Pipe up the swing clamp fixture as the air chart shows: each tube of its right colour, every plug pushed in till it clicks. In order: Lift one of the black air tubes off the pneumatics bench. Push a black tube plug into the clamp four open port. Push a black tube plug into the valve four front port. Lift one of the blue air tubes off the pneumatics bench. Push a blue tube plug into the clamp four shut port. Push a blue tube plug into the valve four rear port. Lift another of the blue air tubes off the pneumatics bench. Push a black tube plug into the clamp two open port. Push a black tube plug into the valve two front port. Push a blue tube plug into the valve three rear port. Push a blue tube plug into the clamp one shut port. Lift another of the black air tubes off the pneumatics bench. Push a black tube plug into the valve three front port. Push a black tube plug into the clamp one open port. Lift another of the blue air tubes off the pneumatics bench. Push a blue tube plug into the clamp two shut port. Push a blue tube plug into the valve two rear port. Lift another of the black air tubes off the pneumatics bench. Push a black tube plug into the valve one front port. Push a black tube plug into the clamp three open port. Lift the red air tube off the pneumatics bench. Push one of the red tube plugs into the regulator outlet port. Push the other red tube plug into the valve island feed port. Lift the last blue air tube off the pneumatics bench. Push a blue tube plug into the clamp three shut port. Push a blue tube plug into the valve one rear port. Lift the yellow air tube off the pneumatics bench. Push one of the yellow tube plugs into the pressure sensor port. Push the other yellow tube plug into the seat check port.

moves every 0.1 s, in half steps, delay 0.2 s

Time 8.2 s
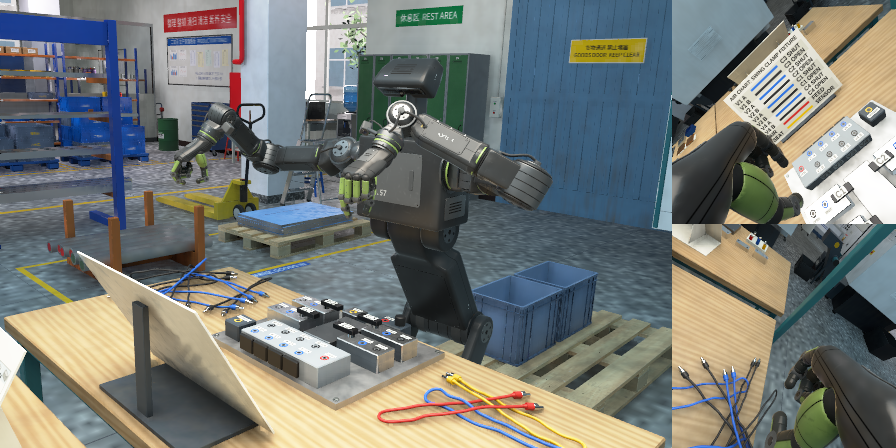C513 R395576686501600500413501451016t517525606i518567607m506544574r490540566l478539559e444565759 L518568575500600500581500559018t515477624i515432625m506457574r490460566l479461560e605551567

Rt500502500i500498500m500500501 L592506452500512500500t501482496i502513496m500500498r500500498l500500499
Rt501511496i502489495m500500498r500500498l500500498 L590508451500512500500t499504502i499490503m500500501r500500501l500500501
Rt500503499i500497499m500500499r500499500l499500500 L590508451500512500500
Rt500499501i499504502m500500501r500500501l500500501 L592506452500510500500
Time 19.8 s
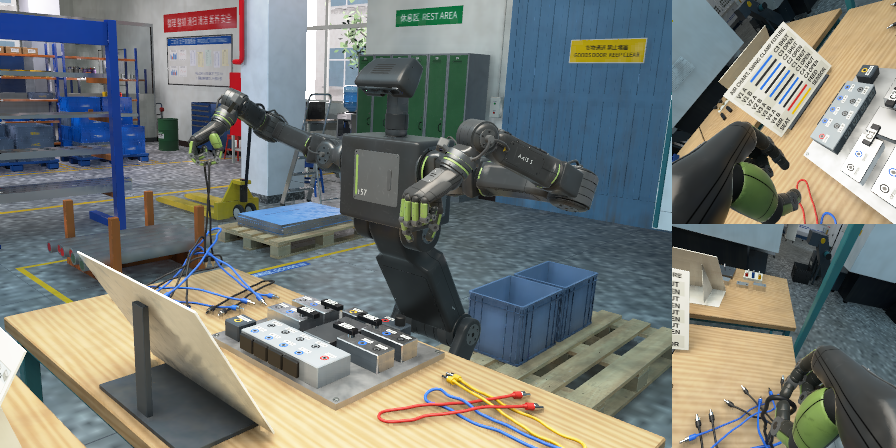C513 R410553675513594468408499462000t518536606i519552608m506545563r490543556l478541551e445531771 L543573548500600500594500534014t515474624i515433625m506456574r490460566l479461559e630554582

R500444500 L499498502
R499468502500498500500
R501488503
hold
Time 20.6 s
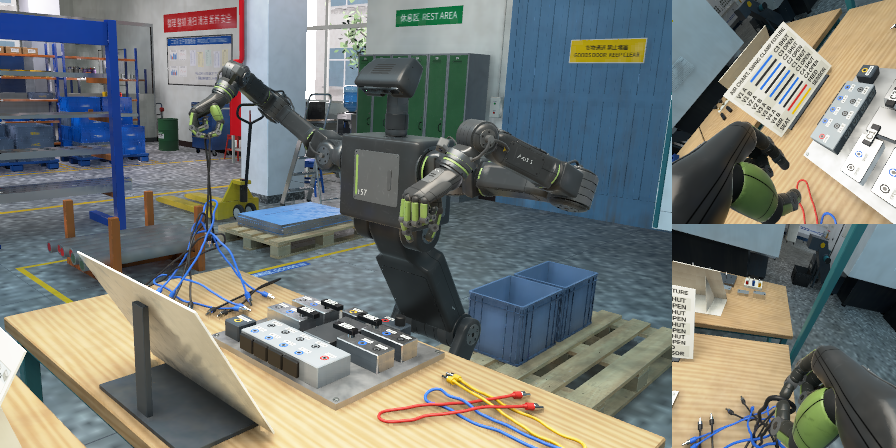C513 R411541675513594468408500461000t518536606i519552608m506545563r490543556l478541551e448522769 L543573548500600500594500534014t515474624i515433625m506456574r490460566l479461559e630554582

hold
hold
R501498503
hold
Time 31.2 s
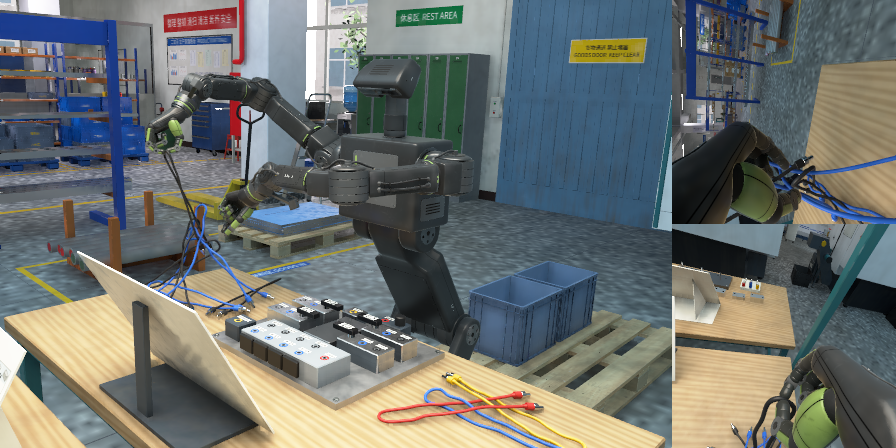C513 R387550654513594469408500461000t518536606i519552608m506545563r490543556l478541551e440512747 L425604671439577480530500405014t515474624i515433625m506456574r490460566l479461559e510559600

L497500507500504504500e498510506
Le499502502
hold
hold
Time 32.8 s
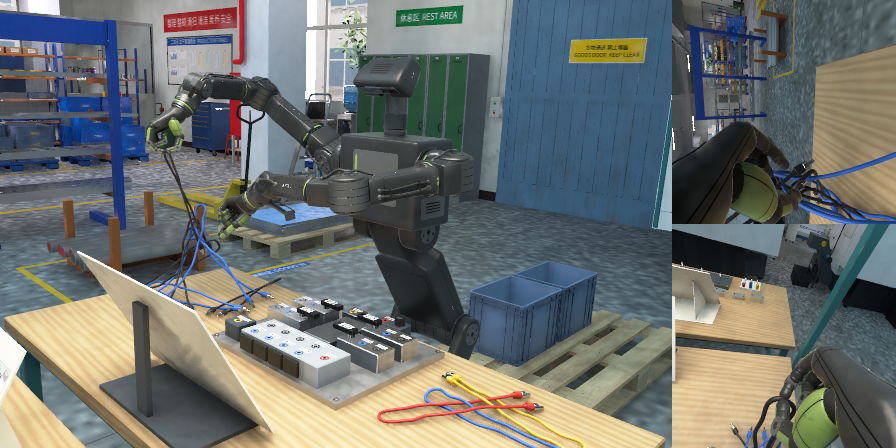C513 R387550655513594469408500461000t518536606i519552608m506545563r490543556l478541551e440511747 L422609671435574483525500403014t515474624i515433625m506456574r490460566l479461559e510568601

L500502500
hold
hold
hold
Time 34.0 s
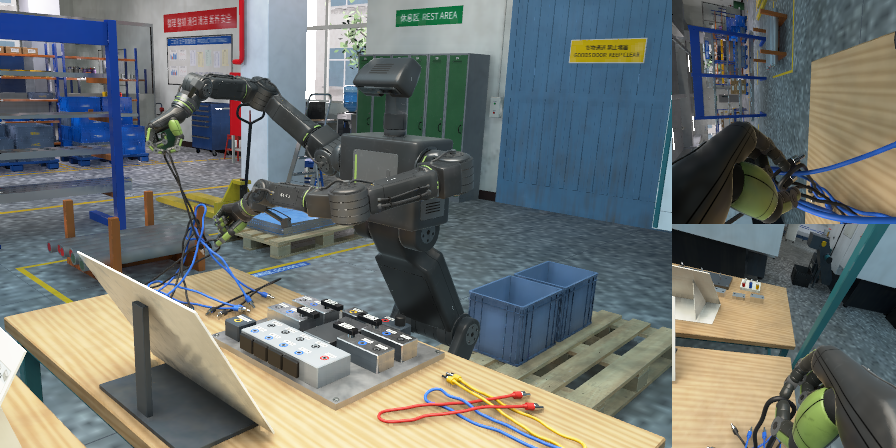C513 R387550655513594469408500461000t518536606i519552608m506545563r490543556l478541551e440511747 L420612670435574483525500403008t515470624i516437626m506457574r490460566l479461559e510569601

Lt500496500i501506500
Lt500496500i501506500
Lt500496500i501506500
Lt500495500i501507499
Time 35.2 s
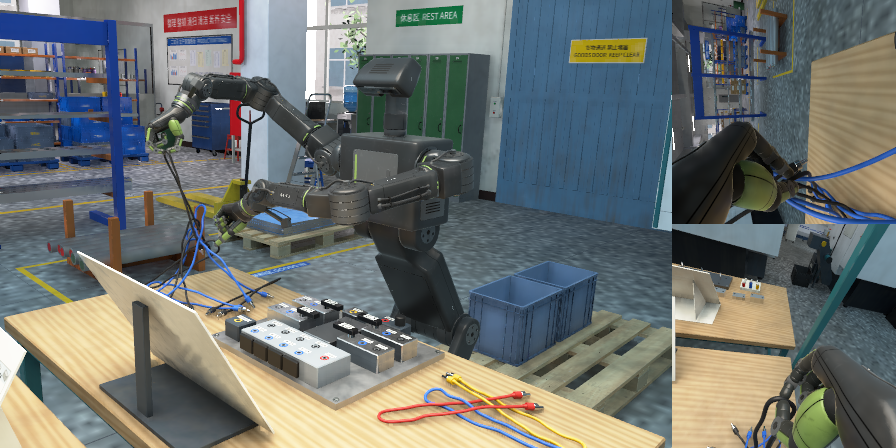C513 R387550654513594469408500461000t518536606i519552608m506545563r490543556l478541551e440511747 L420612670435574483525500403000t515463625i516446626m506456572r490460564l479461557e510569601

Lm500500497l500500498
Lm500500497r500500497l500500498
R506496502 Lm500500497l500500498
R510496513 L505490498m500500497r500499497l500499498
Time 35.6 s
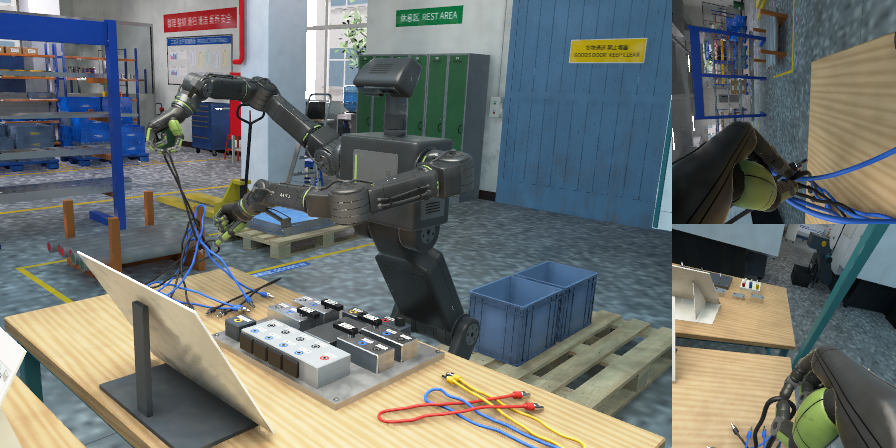C513 R387550654513594469408500461000t518536606i519552608m506545563r490543556l478541551e440511747 L420612670435574483525500403000t515463625i516446626m506456568r490460560l479460555e510569601

R515498527 L505484498m500500497l500499498
R520498542 L507482498m500500497
R525498551 L507482498m500499498r499499499l500499499
R528498554 L505486498l500499499
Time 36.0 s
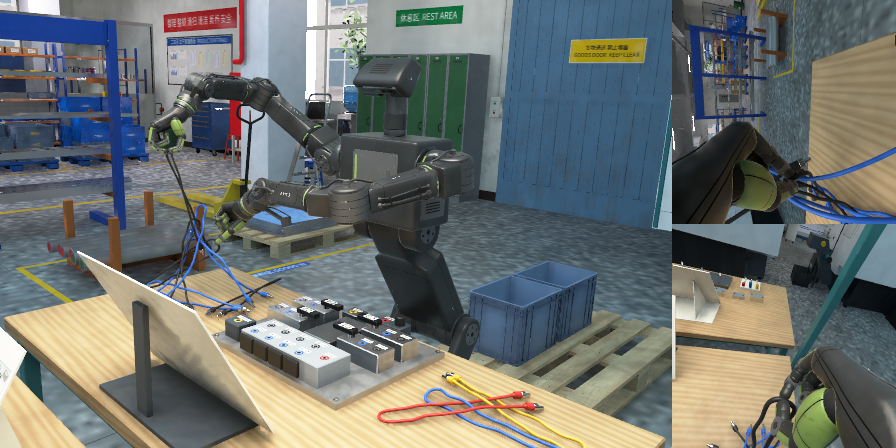C513 R389551658513594469408500462000t518536606i519552608m506545563r490543556l478541551e441514753 L420610669435574483525500403000t515463625i516446626m506456565r491459557l479459552e510568601

R527498551 Lr499499499
R522500543 Lr500498499
R518500531
R511500517
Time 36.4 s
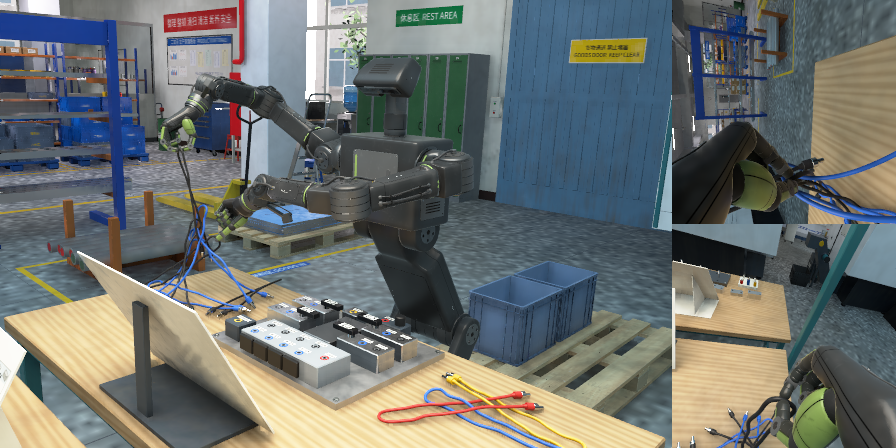C513 R394551670513594468408499462000t518536606i519552608m506545563r490543556l478541551e444521764 L421608669435574483525500403000t515463625i516446626m506455563r490458556l478458551e510567600

R507498505
hold
R504496500
hold
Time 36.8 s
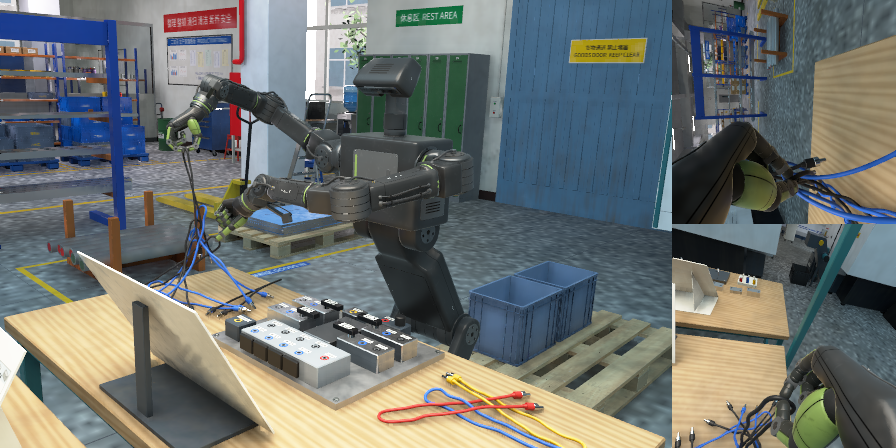C513 R395551673513594468408500462000t518536606i519552608m506545563r490543556l478541551e444523766 L421608669435574483525500403000t515463625i516446626m506455563r490457556l478458551e510567600

hold
R504496500
R507494498
hold
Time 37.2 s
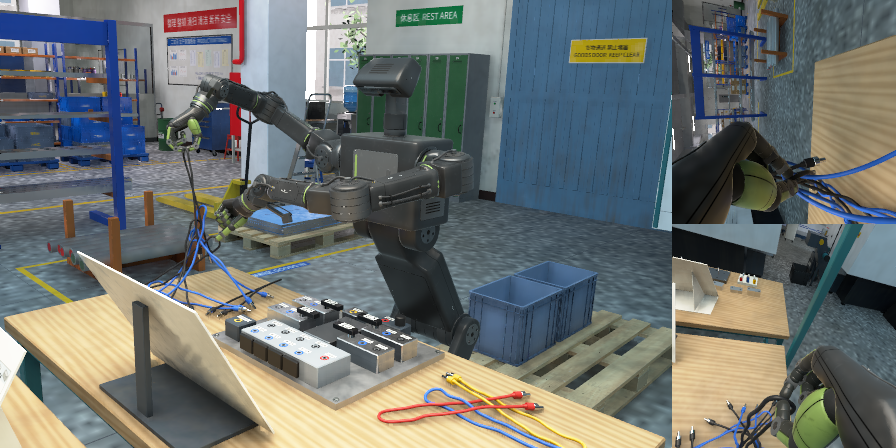C513 R395551673513594469408500462000t518536606i519552608m506545563r490543556l478541551e444523765 L421608669435574483525500403000t515463625i516446626m506455563r490457556l478458551e510567600

R504496500
hold
hold
hold
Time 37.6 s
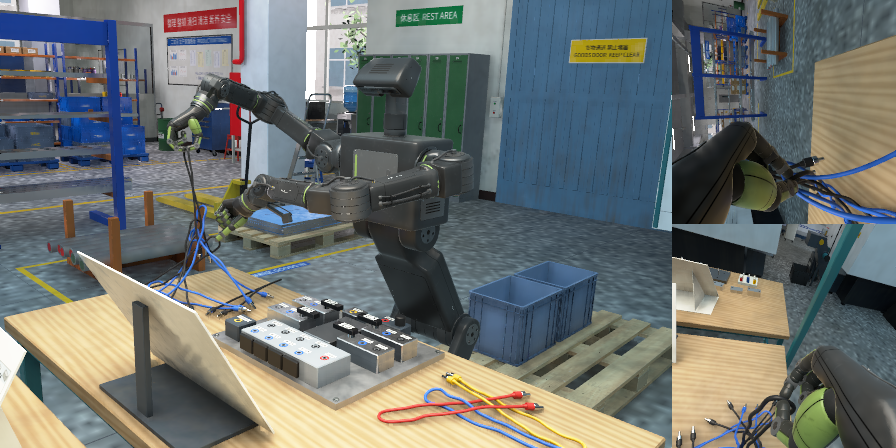C513 R396551673513594469408500462000t518536606i519552608m506545563r490543556l478541551e444523765 L421608669435574483525500403000t515463625i516446626m506455563r490457556l478458551e510567600

hold
R488500504 L515488499
R474504507 L524480499
R469506507 L526478499
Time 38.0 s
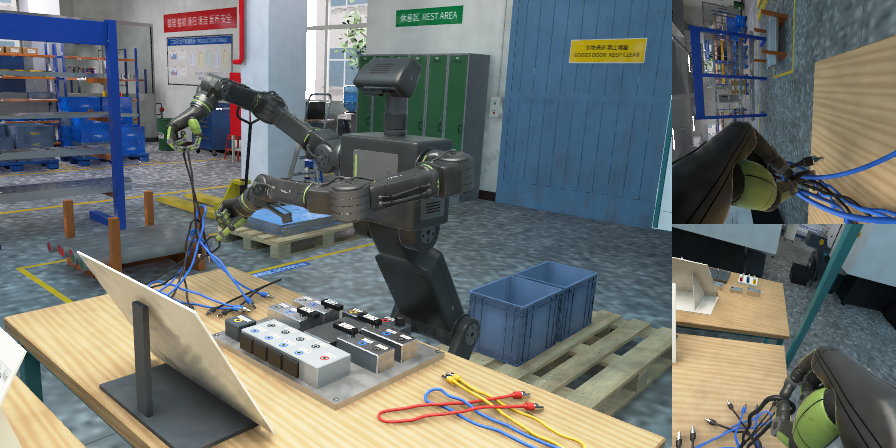C513 R394551673513594469408500462000t518536606i519552608m506545563r490543556l478541551e444523765 L422607669435574483525500403000t515463625i516446626m506455563r490457556l478458551e511567599

R471506508 L523480500
R483502506 L517486500
hold
hold
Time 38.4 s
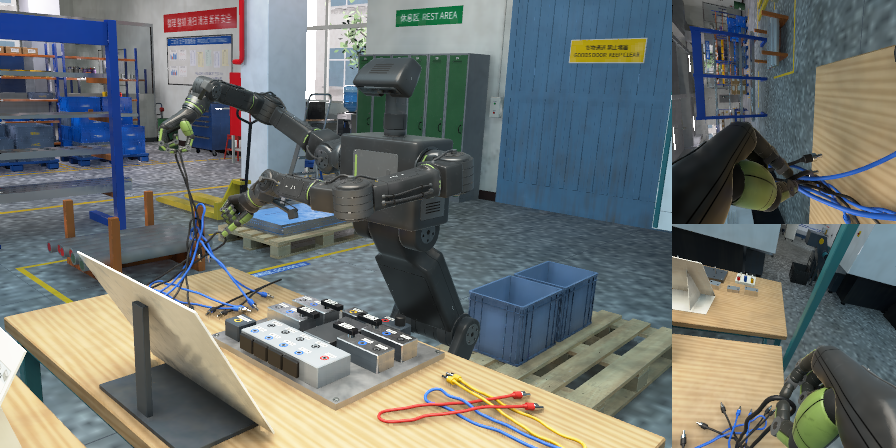C513 R388553675513594469408500461000t518536606i519552608m506545563r490543556l478541551e443524764 L426604669435574483525500403000t515463625i516446626m506455563r490457556l478458551e512566597

hold
hold
hold
R503498497
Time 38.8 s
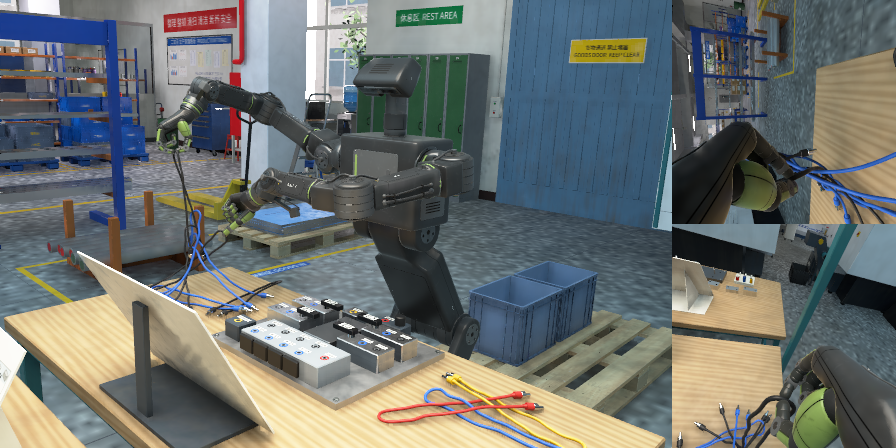C513 R388553675513594469408500462000t518536606i519552608m506545563r490543556l478541551e443524764 L426604669435574483525500403000t515463625i516446626m506455563r490457556l478458551e512566597

hold
hold
hold
hold
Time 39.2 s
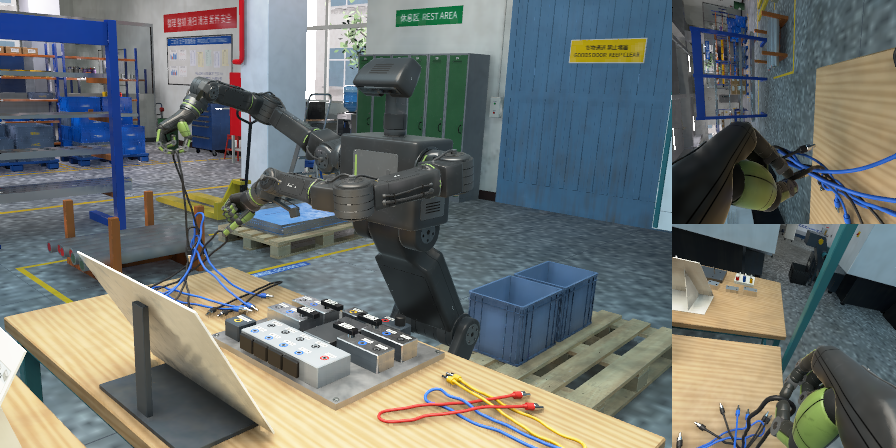C513 R388553674513594469408500462000t518536606i519552608m506545563r490543556l478541551e443524764 L426604669435574483525500403000t515463625i516446626m506455563r490457556l478458551e512566597

hold
hold
hold
hold
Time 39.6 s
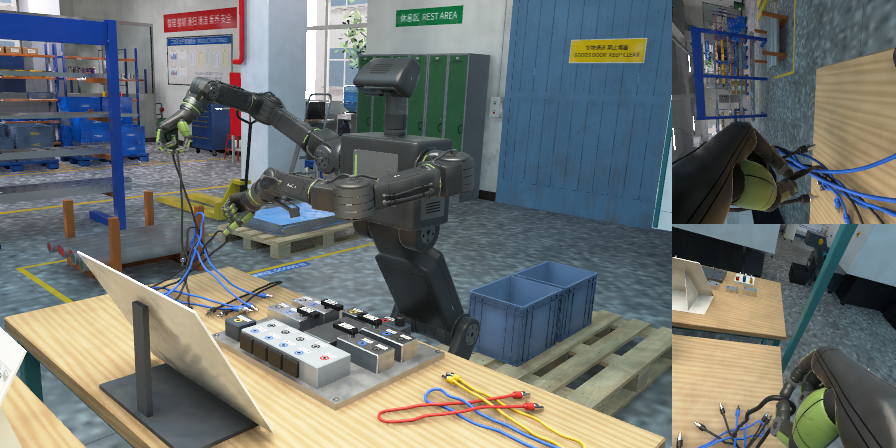C513 R388553675513594469408500462000t518536606i519552608m506545563r490543556l478541551e443524764 L426604669435574483525500403000t515463625i516446626m506455563r490457556l478458551e512566597

hold
hold
hold
hold
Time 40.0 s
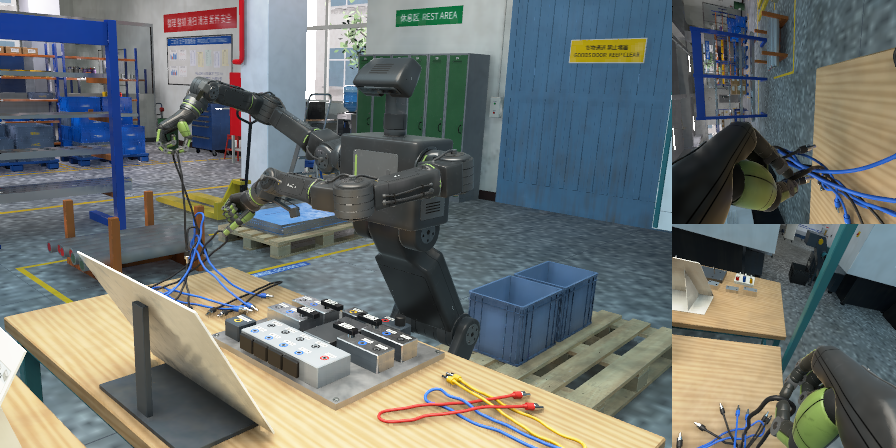C513 R388553674513594469408500462000t518536606i519552608m506545563r490543556l478541551e443524764 L426604669435574483525500403000t515463625i516446626m506455563r490457556l478458551e512566597

hold
hold
hold
hold
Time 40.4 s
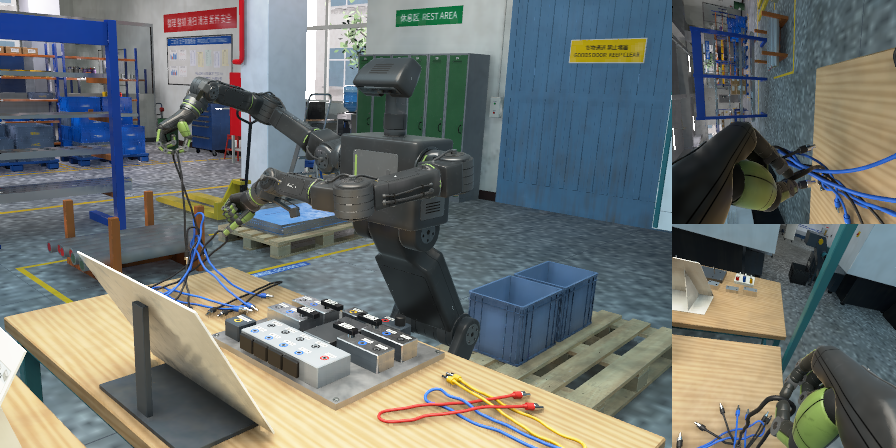C513 R388553674513594469408500462000t518536606i519552608m506545563r490543556l478541551e443524764 L426604669435574483525500403000t515463625i516446626m506455563r490457556l478458551e512566597

hold
hold
hold
hold
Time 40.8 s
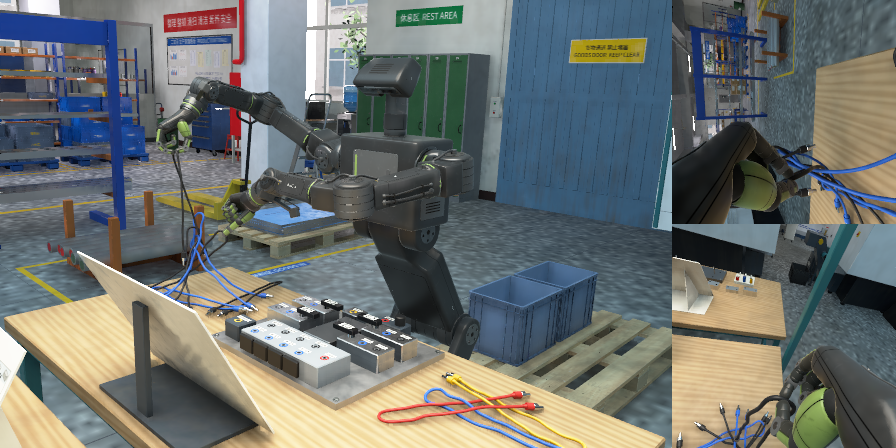C513 R388553674513594469408500462000t518536606i519552608m506545563r490543556l478541551e443524764 L426604669435574483525500403000t515463625i516446626m506455563r490457556l478458551e512566597

hold
hold
hold
hold
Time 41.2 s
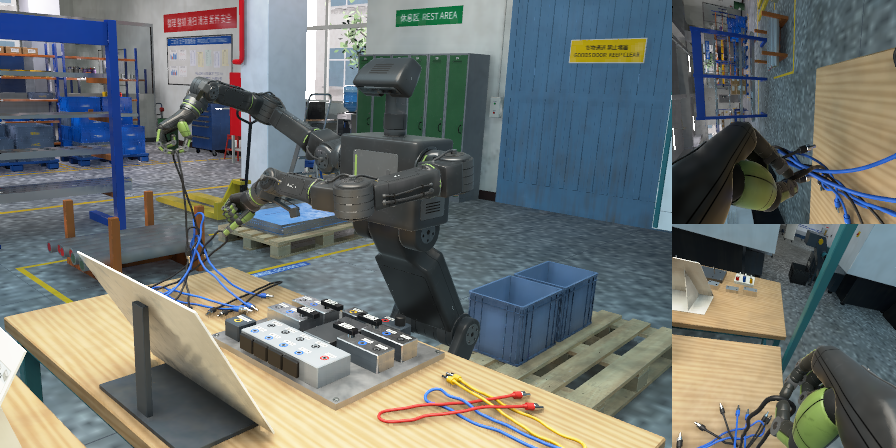C513 R388553674513594469408500462000t518536606i519552608m506545563r490543556l478541551e443524764 L426604669435574483525500403000t515463625i516446626m506455563r490457556l478458551e512566597

hold
hold
hold
hold
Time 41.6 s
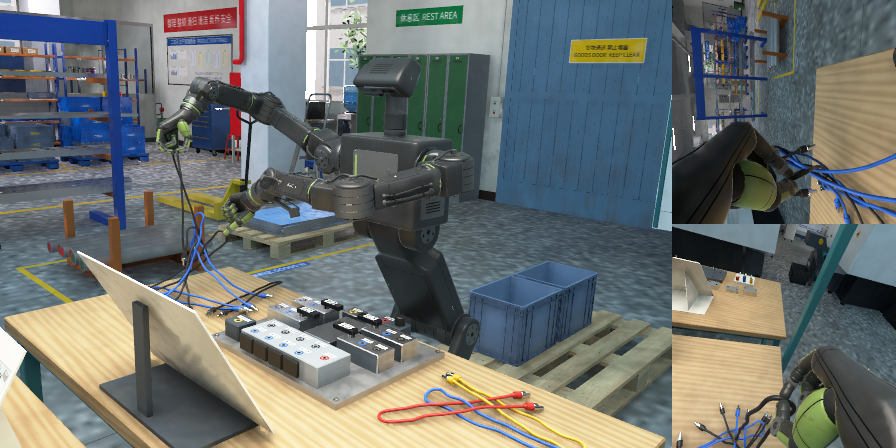C513 R388553674513594469408500462000t518536606i519552608m506545563r490543556l478541551e443524764 L426604669435574483525500403000t515463625i516446626m506455563r490457556l478458551e512566597

hold
hold
hold
hold
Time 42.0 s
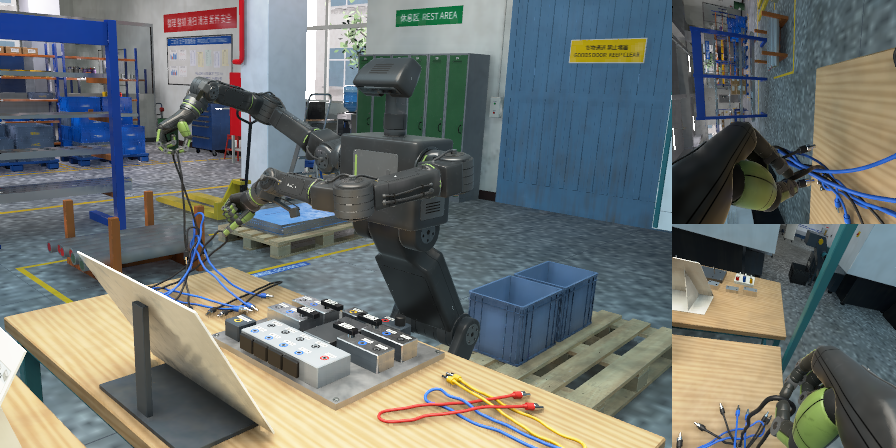C513 R388553674513594469408500462000t518536606i519552608m506545563r490543556l478541551e443524764 L426604669435574483525500403000t515463625i516446626m506455563r490457556l478458551e512566597

hold
hold
hold
hold
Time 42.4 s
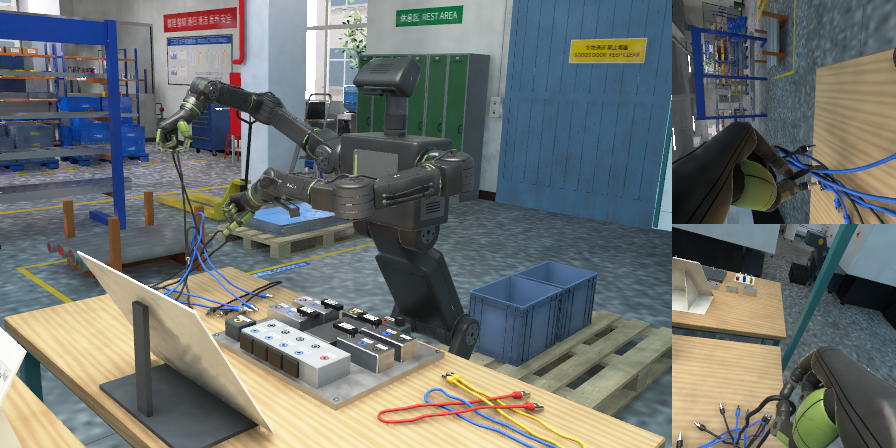C513 R388553674513594469408500462000t518536606i519552608m506545563r490543556l478541551e443524764 L426604669435574483525500403000t515463625i516446626m506455563r490457556l478458551e512566597

hold
hold
hold
hold
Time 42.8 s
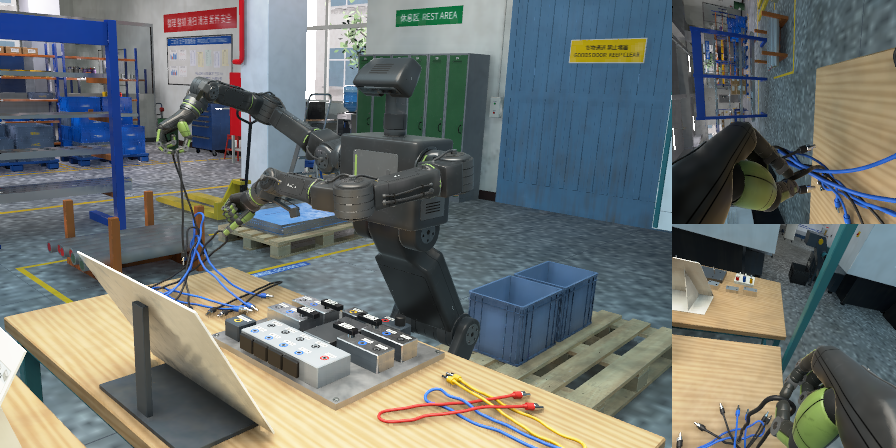C513 R388553674513594469408500462000t518536606i519552608m506545563r490543556l478541551e443524764 L426604669435574483525500403000t515463625i516446626m506455563r490457556l478458551e512566597

hold
hold
hold
hold
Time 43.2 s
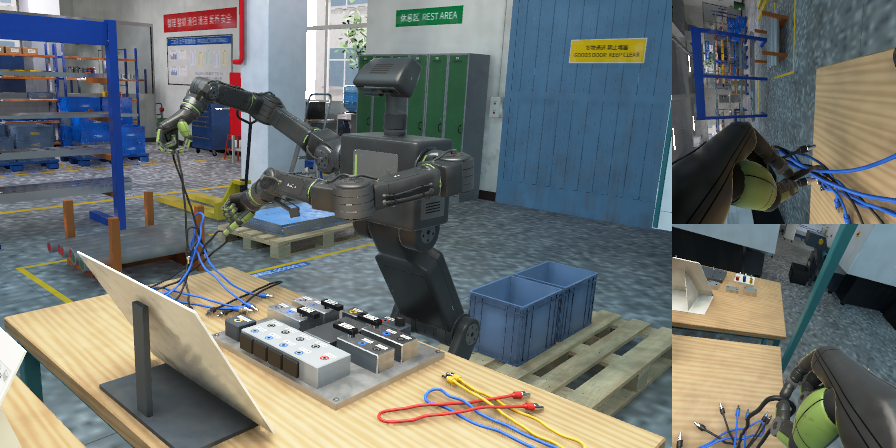C513 R388553674513594469408500462000t518536606i519552608m506545563r490543556l478541551e443524764 L426604669435574483525500403000t515463625i516446626m506455563r490457556l478458551e512566597

hold
hold
hold
hold
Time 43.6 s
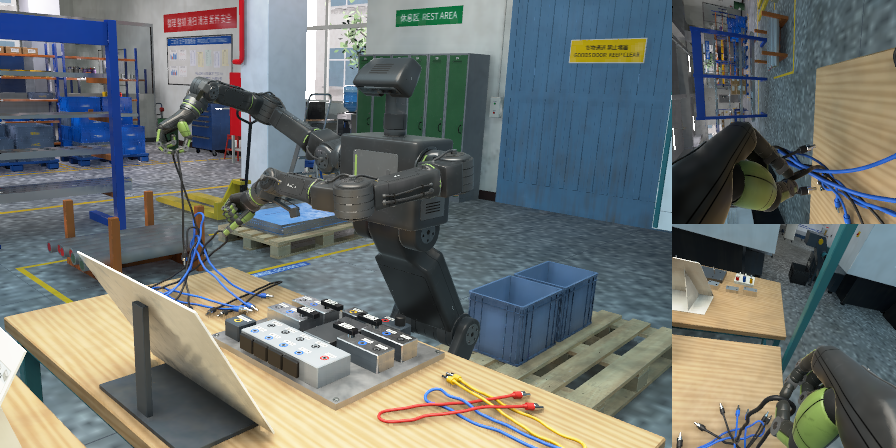C513 R388553674513594469408500462000t518536606i519552608m506545563r490543556l478541551e443524764 L426604669435574483525500403000t515463625i516446626m506455563r490457556l478458551e512566597

hold
hold
hold
hold
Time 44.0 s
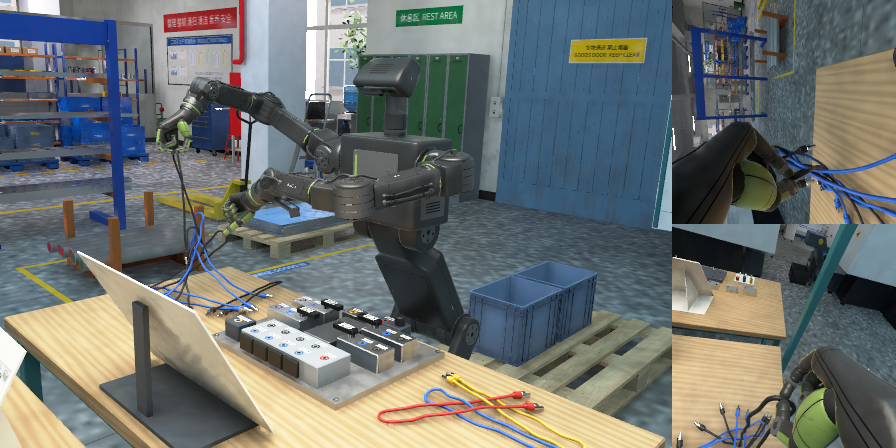C513 R388553674513594469408500462000t518536606i519552608m506545563r490543556l478541551e443524764 L426604669435574483525500403000t515463625i516446626m506455563r490457556l478458551e512566597

hold
hold
hold
hold
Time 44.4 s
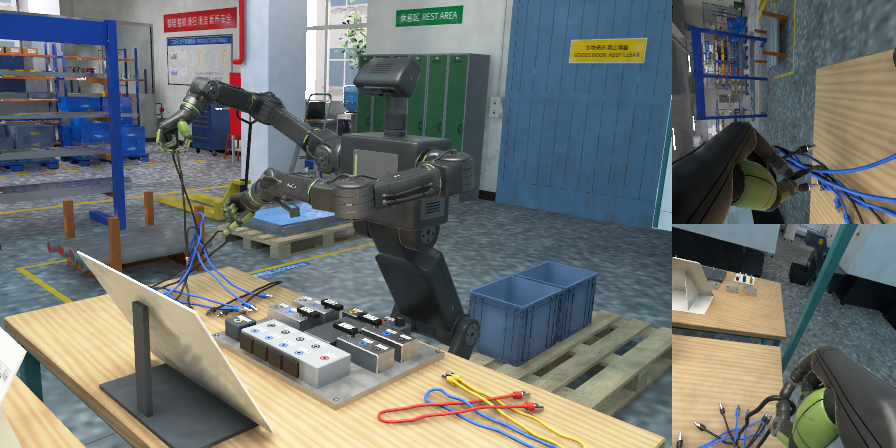C513 R388553674513594469408500462000t518536606i519552608m506545563r490543556l478541551e443524764 L426604669435574483525500403000t515463625i516446626m506455563r490457556l478458551e512566597

hold
hold
hold
hold
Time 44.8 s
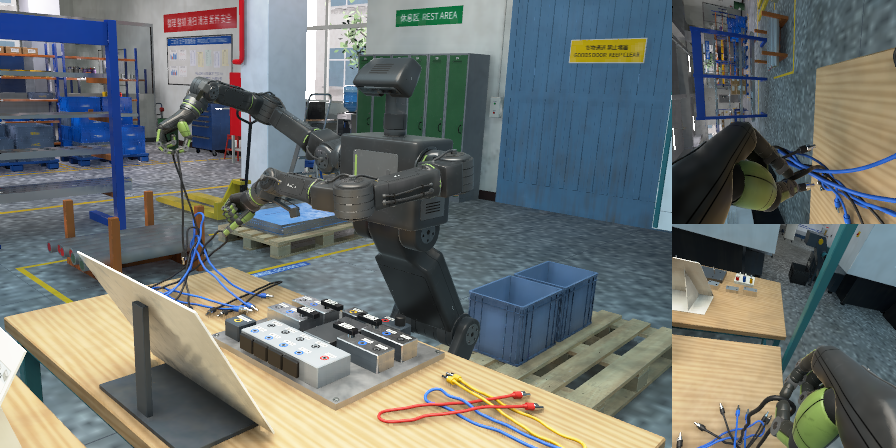C513 R388553674513594469408500462000t518536606i519552608m506545563r490543556l478541551e443524764 L426604669435574483525500403000t515463625i516446626m506455563r490457556l478458551e512566597

hold
hold
hold
hold
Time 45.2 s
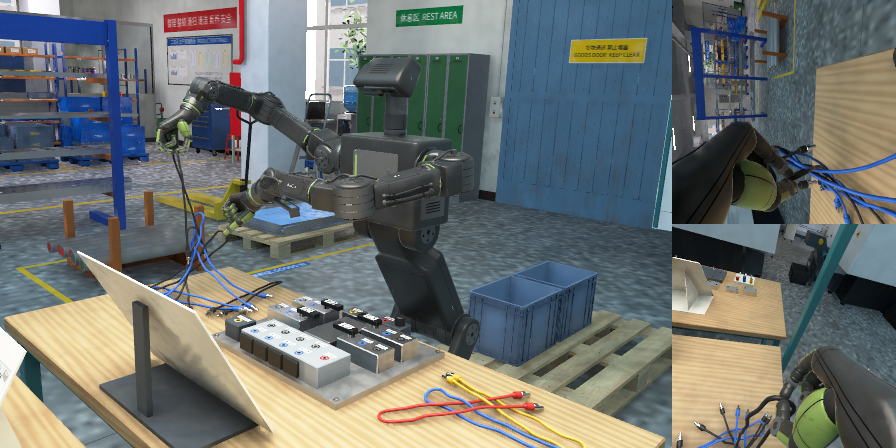C513 R388553674513594469408500462000t518536606i519552608m506545563r490543556l478541551e443524764 L426604669435574483525500403000t515463625i516446626m506455563r490457556l478458551e512566597

hold
hold
hold
hold
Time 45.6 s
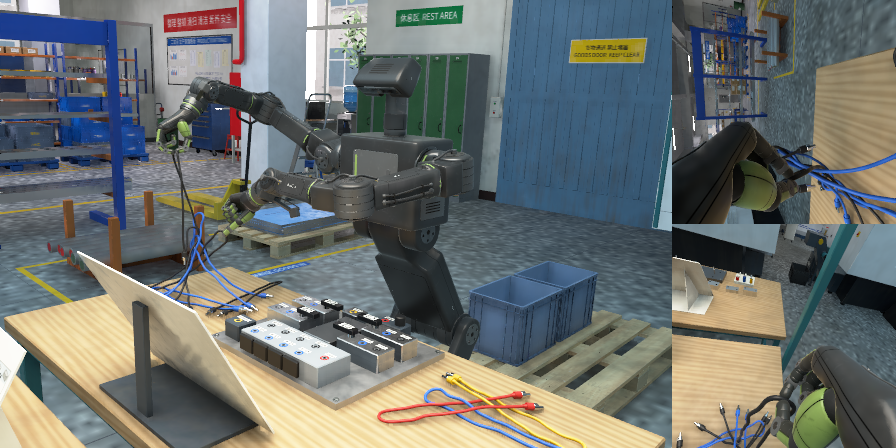C513 R388553674513594469408500462000t518536606i519552608m506545563r490543556l478541551e443524764 L426604669435574483525500403000t515463625i516446626m506455563r490457556l478458551e512566597

hold
hold
hold
hold
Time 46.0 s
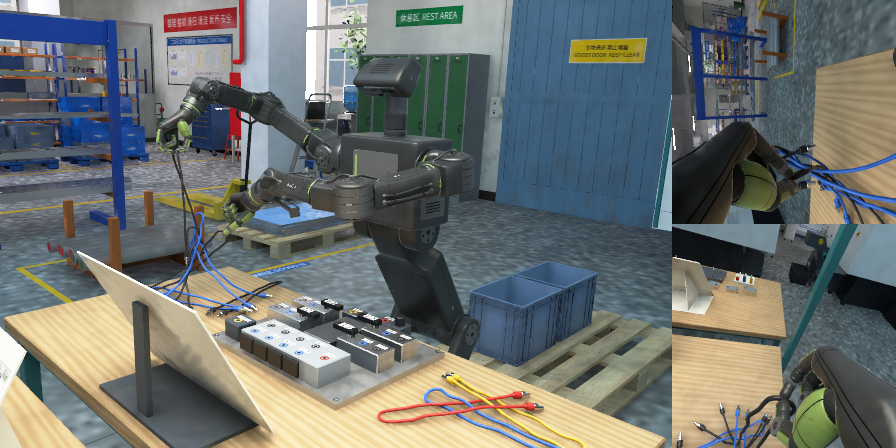C513 R388553674513594469408500462000t518536606i519552608m506545563r490543556l478541551e443524764 L426604669435574483525500403000t515463625i516446626m506455563r490457556l478458551e512566597

hold
hold
hold
hold
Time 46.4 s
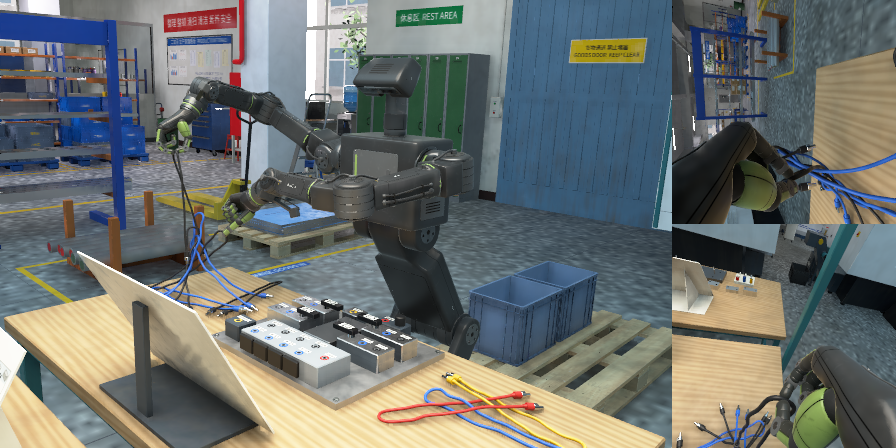C513 R388553674513594469408500462000t518536606i519552608m506545563r490543556l478541551e443524764 L426604669435574483525500403000t515463625i516446626m506455563r490457556l478458551e512566597

hold
hold
hold
hold
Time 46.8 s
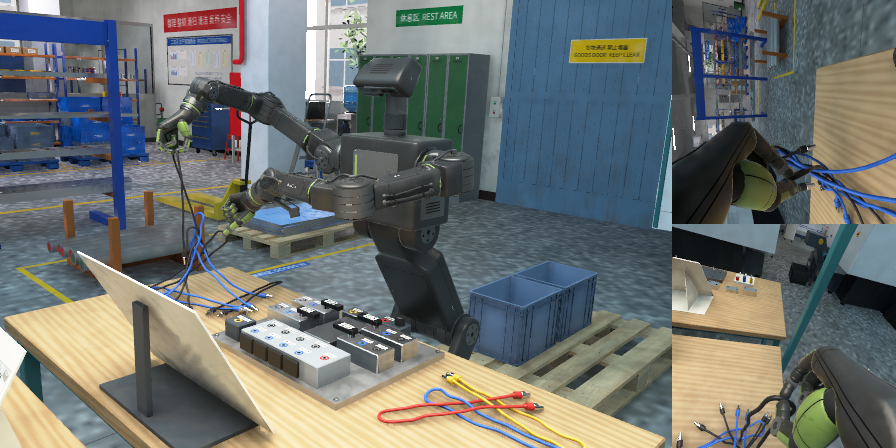C513 R388553674513594469408500462000t518536606i519552608m506545563r490543556l478541551e443524764 L426604669435574483525500403000t515463625i516446626m506455563r490457556l478458551e512566597

hold
hold
hold
hold
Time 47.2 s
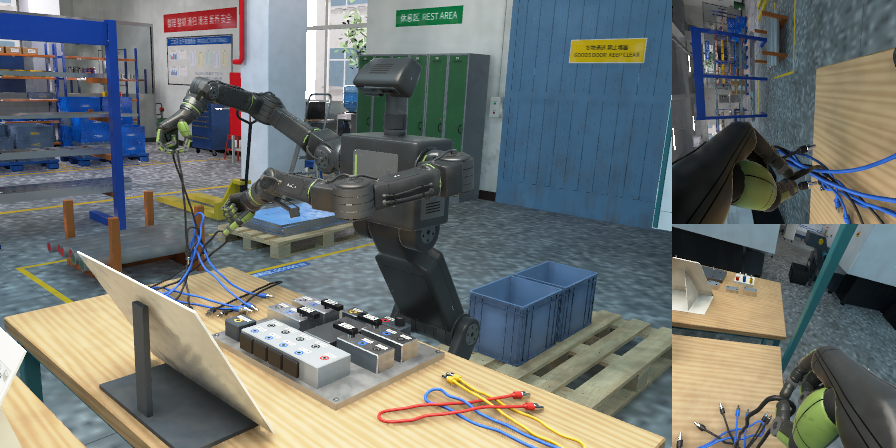C513 R388553674513594469408500462000t518536606i519552608m506545563r490543556l478541551e443524764 L426604669435574483525500403000t515463625i516446626m506455563r490457556l478458551e512566597

hold
hold
hold
hold
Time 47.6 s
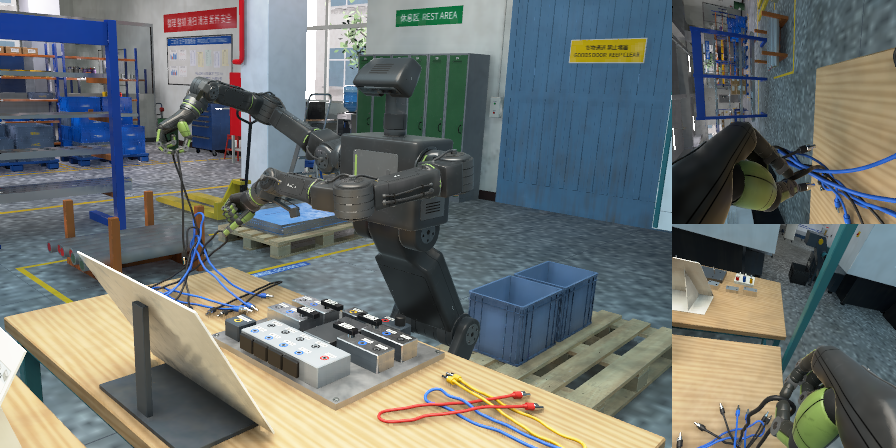C513 R388553674513594469408500462000t518536606i519552608m506545563r490543556l478541551e443524764 L426604669435574483525500403000t515463625i516446626m506455563r490457556l478458551e512566597

hold
hold
hold
hold
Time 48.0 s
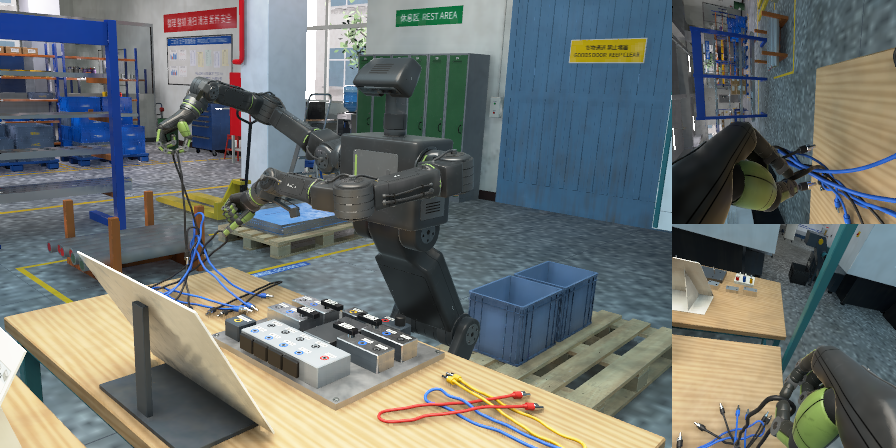C513 R388553674513594469408500462000t518536606i519552608m506545563r490543556l478541551e443524764 L426604669435574483525500403000t515463625i516446626m506455563r490457556l478458551e512566597

hold
hold
hold
hold
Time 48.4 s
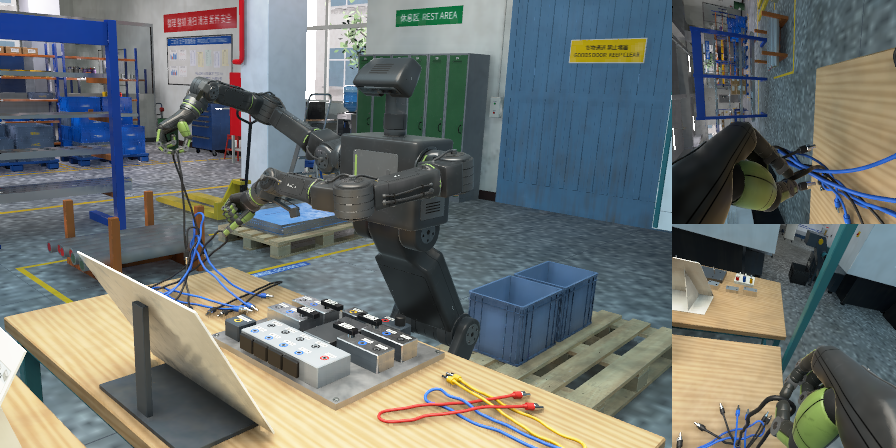C513 R388553674513594469408500462000t518536606i519552608m506545563r490543556l478541551e443524764 L426604669435574483525500403000t515463625i516446626m506455563r490457556l478458551e512566597

hold
hold
hold
hold
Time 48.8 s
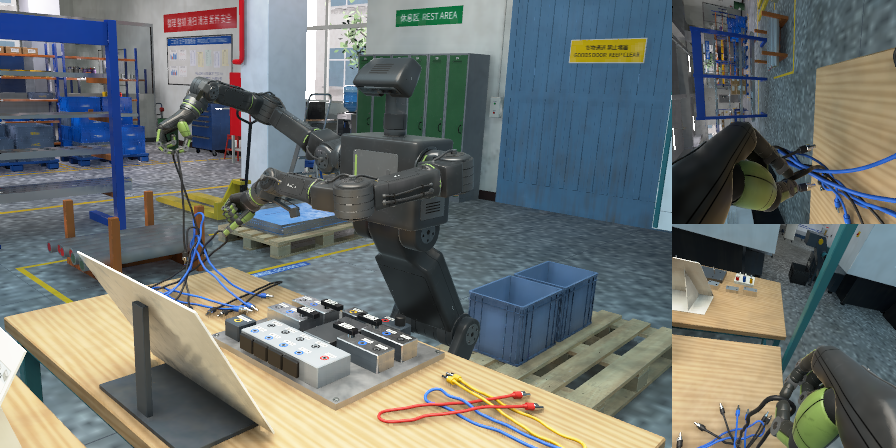C513 R388553674513594469408500462000t518536606i519552608m506545563r490543556l478541551e443524764 L426604669435574483525500403000t515463625i516446626m506455563r490457556l478458551e512566597

hold
hold
hold
hold
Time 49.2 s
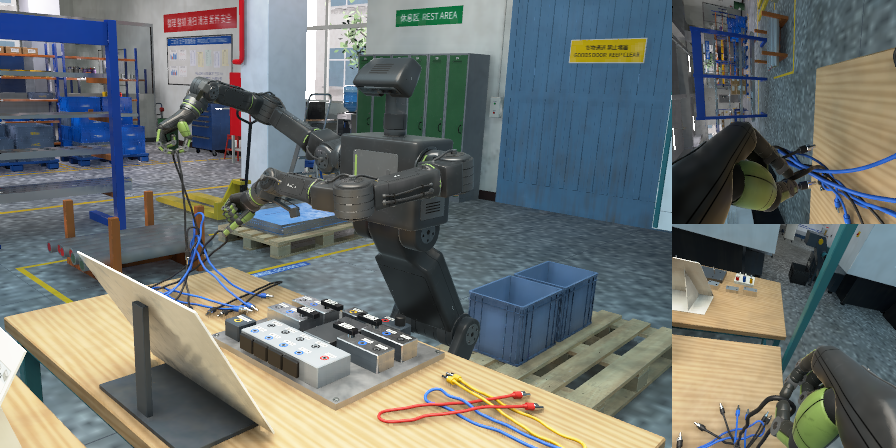C513 R388553674513594469408500462000t518536606i519552608m506545563r490543556l478541551e443524764 L426604669435574483525500403000t515463625i516446626m506455563r490457556l478458551e512566597

hold
R512496520
R518494537e501546530
R521492547e501558535
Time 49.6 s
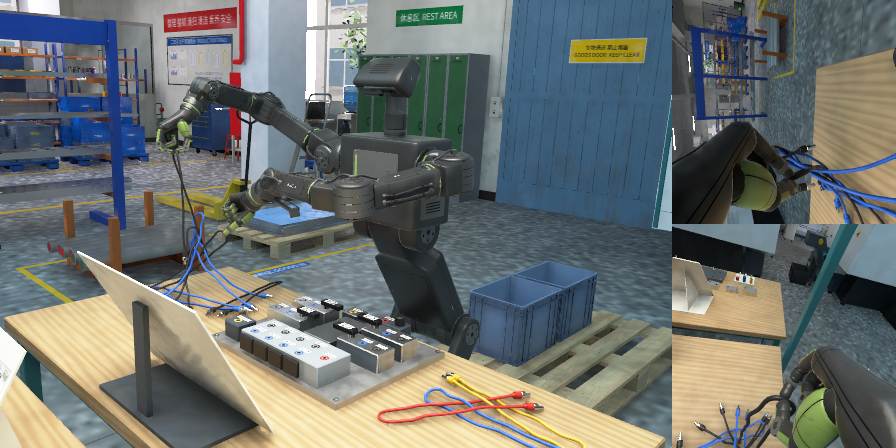C513 R388553675513594469408500462000t518536606i519552608m506545563r490543556l478541551e443525765 L426604669435574483525500403000t515463625i516446626m506455563r490457556l478458551e512566597

R522488549e504554529
R521476540
R521462528 L503498499
R518448515 L503506499
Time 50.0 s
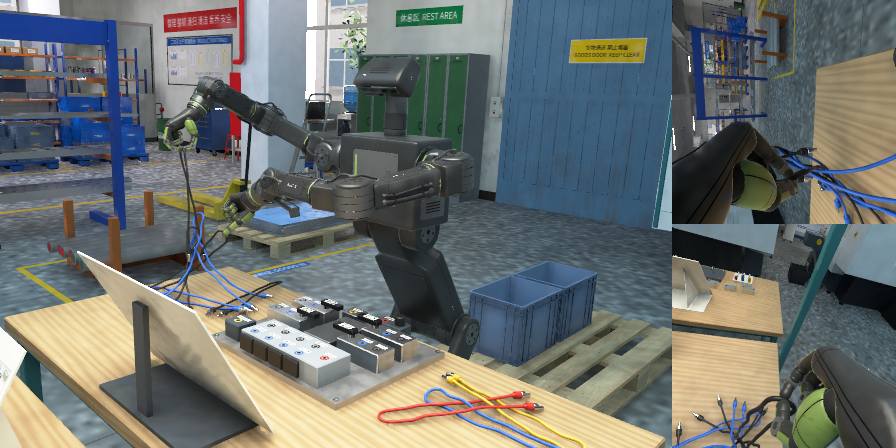C513 R392551686513594468408500462000t518536606i519552608m506545563r490543556l478541551e444536772 L426604669435574483525500403000t515463625i516446626m506455563r490457556l478458551e512566597

R515444506 L504516500
R512448502 L504520500
R512456502 L504520500500500500500
R508472501 L504522501
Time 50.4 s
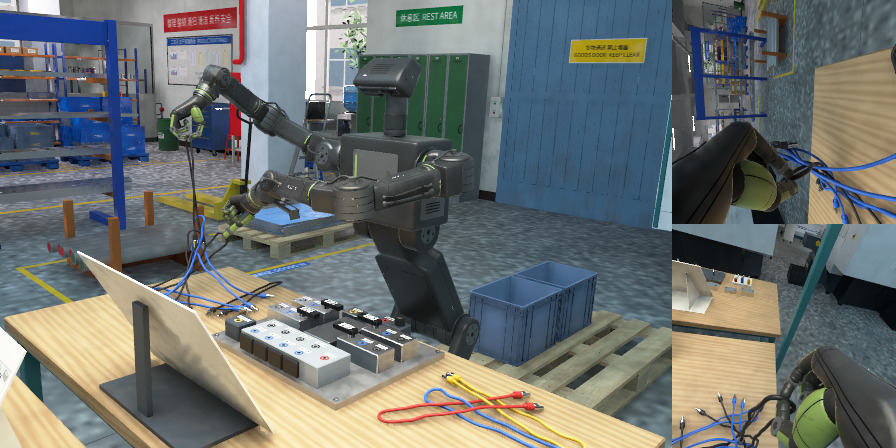C513 R395541688513594469408500462000t518536606i519552608m506545563r490543556l478541551e446530771 L426607669435574483525500403000t515463625i516446626m506455563r490457556l478458551e513568597

L504520501
L502512501
L503502499
Li503517494
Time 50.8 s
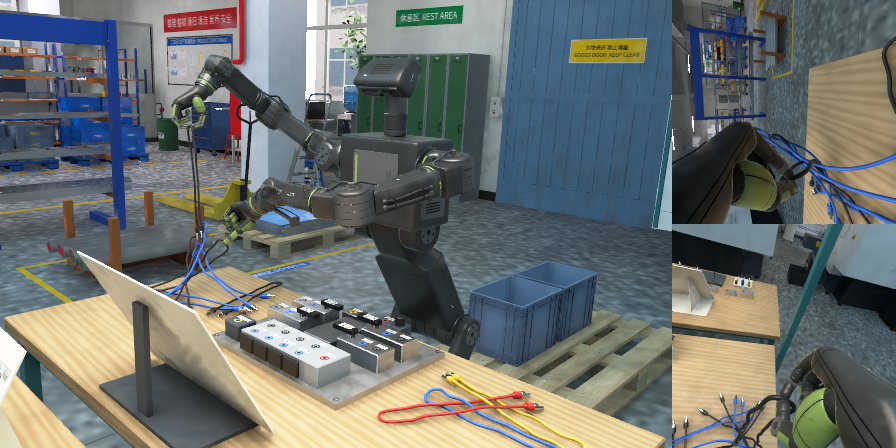C513 R396537688513594469408500462000t518536606i519552608m506545563r490543556l478541551e446528771 L426611669435574483525500403000t515463625i516446626m506455563r490457556l478458551e513570597

hold
hold
hold
hold
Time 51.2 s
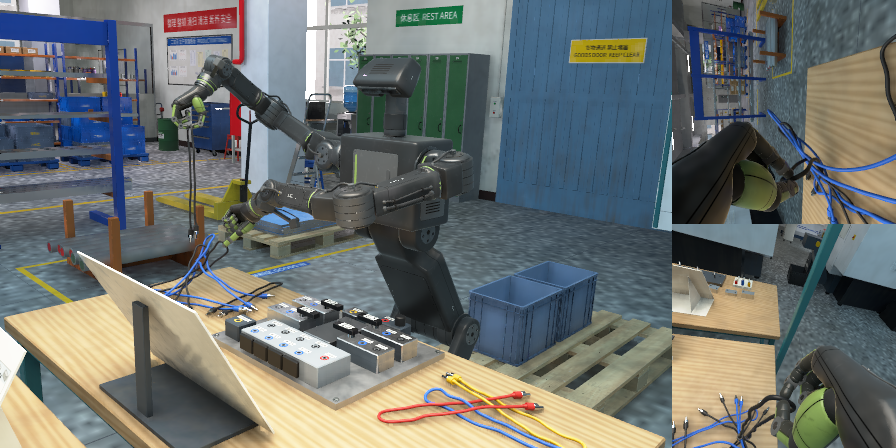C513 R396537688513594469408500462000t518536606i519552608m506545563r490543556l478541551e446528771 L426612669435574483525500403000t515464625i517447626m506455563r490457556l478458551e513571597

hold
hold
hold
hold
